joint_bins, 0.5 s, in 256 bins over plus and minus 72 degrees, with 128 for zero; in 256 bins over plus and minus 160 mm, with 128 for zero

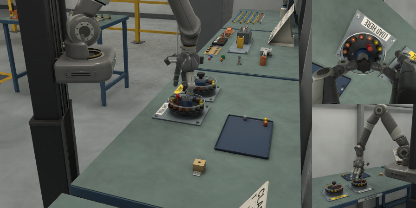R joints -15 27 -6 127 3 30 -106, 471 79 111, -1 3 -100, -13 99 3, 28, tips 0 -27 157, 30 95 176, 0 24 159, -30 95 176. Torso joints 873. Base. Camera 316 -1314 666, 1 91 -41, 100 -2 0

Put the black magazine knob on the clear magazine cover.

128 129 128 128 129 127 128 22 128 128 128 128 128 128 128 128 128 128 128 128 128 128 128 128
